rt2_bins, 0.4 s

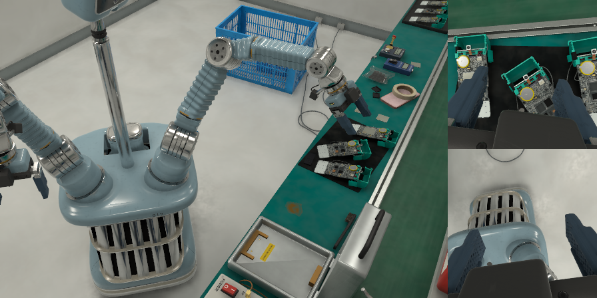R 425 -202 170, 0 0 -100, 0 -100 0, 94. L 280 735 123, 42 52 -75, 57 -79 -24, 76. Camera 1104 127 894, -70 16 -69, 21 98 1

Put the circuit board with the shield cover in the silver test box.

0 128 128 128 128 128 128 0 79 160 107 86 127 159 48
